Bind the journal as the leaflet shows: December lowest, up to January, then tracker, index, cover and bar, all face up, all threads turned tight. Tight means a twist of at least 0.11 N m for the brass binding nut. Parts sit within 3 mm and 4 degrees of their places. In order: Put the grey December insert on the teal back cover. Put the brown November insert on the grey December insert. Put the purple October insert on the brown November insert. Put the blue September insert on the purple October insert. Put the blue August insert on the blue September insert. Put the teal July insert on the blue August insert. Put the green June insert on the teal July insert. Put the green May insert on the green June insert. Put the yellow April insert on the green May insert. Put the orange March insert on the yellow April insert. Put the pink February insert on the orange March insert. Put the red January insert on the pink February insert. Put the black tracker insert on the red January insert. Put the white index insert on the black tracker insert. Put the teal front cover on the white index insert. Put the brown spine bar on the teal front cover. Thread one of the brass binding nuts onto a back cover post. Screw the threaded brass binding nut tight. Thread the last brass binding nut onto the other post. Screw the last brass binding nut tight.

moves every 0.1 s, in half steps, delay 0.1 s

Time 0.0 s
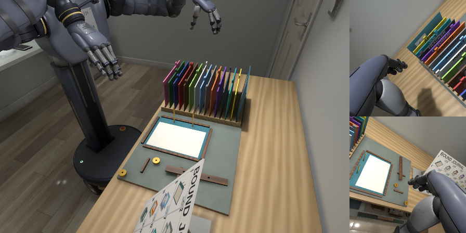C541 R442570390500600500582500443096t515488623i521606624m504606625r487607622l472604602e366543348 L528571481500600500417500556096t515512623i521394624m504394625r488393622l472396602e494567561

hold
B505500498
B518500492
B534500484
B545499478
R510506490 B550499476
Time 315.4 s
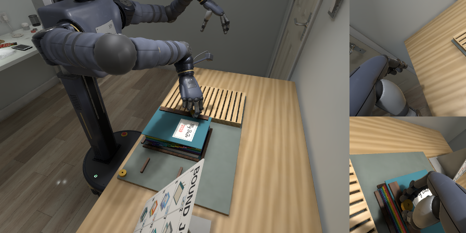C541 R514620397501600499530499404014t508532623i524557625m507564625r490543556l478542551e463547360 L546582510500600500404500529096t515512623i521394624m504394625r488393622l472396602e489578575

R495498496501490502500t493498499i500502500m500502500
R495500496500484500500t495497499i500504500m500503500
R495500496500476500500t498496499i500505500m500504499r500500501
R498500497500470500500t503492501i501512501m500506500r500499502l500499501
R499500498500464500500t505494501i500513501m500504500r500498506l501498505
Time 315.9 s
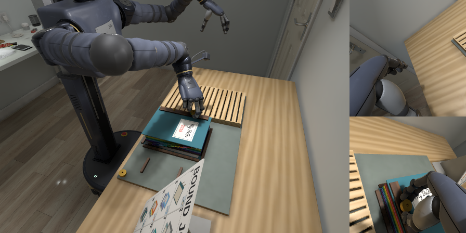C541 R514620397501600499540499409022t507528623i525562625m506568625r490543556l478542551e461546357 L545582510500600500404500529096t515512623i521394624m504394625r488393622l472396602e489578575

R500500500501464502500t506496501i499507500r500499504l500498504
R498500501501478502500
Rr500498503l501498503
Rt501500500r500498504l501499503
hold
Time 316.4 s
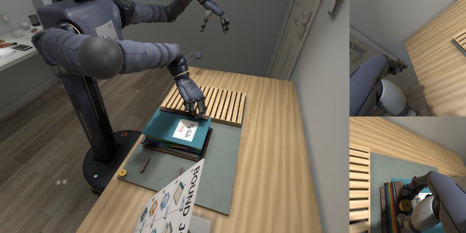C541 R514620397500600500560500420035t514522624i524572625m506572625r490541561l478539556e457546353 L545582510500600500404500529096t515512623i521394624m504394625r488393622l472396602e489578575

Rt501498501i500502501m500502500r500500502
R500492500l500500501
R500484500500496500500t501498500i500502500r500501501
R499476498499484498500r500501501l500501501e484482489
R495472496500470500500e469480476
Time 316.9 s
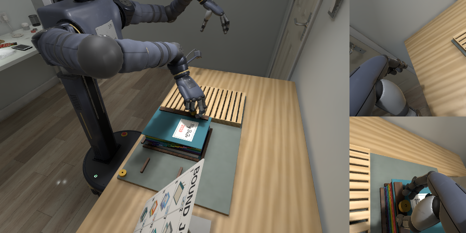C541 R514619397500600500561500421039t515520625i524574626m506574625r490539565l479538559e456545353 L545582510500600500404500529096t515512623i521394624m504394625r488393622l472396602e489578576

R484474485500450500500e442480456
R471480472500434500500
R452486456500430500500
R438490444500434500500
R429494436500438500500
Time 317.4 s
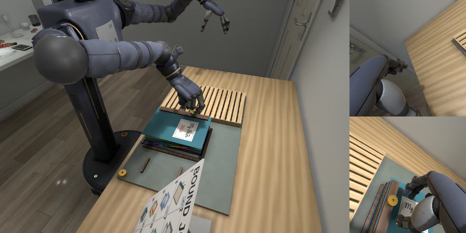C541 R508613391500600500590500457040t515519624i524574625m506574625r490540566l478539559e437542340 L545582510500600500404500529096t515512623i521394624m504394625r488393622l472396602e489578575

R424496432500444500500
R422500431500448500500
R421500429498450501500
R421500429498452501500
R421500429500454503500
